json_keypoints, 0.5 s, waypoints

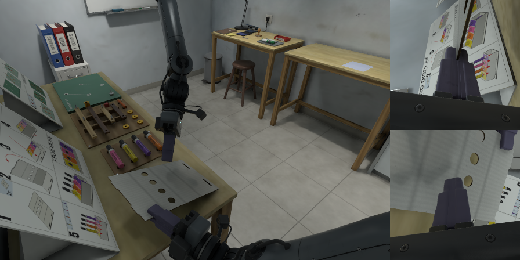R 168 -199 893, 50 62 -61, 36 49 79, 0. L 269 -56 886, 40 -91 9, 38 8 -92, 2. Base. Camera 348 253 1332, -42 -69 -58, -85 52 -1
{"right": {"points": [107.7, -273.3, 966.5, 164.0, -204.2, 885.6, 171.1, -194.3, 901.4]}, "left": {"points": [221.6, 53.6, 875.7, 273.4, -55.3, 876.0, 265.0, -56.9, 896.4]}, "base": [0.0, 0.0, 0.000]}

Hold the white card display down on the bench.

{"right": {"points": [129.1, -322.6, 938.2, 133.7, -233.0, 857.9, 152.3, -230.1, 864.7]}, "left": {"points": [221.9, 53.8, 875.8, 273.3, -55.1, 877.0, 265.7, -56.6, 895.5]}, "base": [0.1, 0.0, 0.000]}
